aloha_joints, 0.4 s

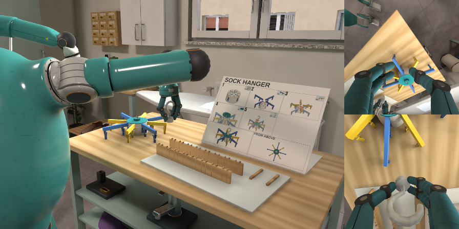R joints 61 90 -51 103 -84 87 -113, 418 -418 115, 0 0 -100, 80 -60 0, 21, tips 0 -19 145, 12 19 147, -12 19 146. L joints 121 37 -91 101 -74 61 103, 416 -72 189, 15 -23 -96, 95 29 8, 30, tips 0 24 146, 12 -23 147, -12 -23 147. Torso joints 482. Base. Camera -675 -609 453, 95 15 -28, 16 -99 0
[2.104, 0.654, -1.595, 1.767, -1.291, 1.072, 1.792, 0.24, 0.000, 0.024, 0.146, 0.012, -0.023, 0.147, -0.012, -0.023, 0.147, 1.072, 1.572, -0.887, 1.806, -1.470, 1.527, -1.979, 0.17, 0.000, -0.019, 0.145, 0.012, 0.019, 0.147, -0.012, 0.019, 0.146, 0.482, 0.000, 0.000, 0.000]

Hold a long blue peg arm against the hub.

[2.065, 0.471, -1.704, 1.738, -1.474, 0.867, 2.439, 0.23, 0.000, 0.024, 0.146, 0.012, -0.023, 0.147, -0.012, -0.023, 0.147, 1.258, 1.212, -0.930, 1.616, -1.596, 1.656, -2.458, 0.05, 0.000, 0.004, 0.134, 0.012, -0.001, 0.139, -0.012, 0.000, 0.139, 0.482, 0.000, 0.000, 0.000]
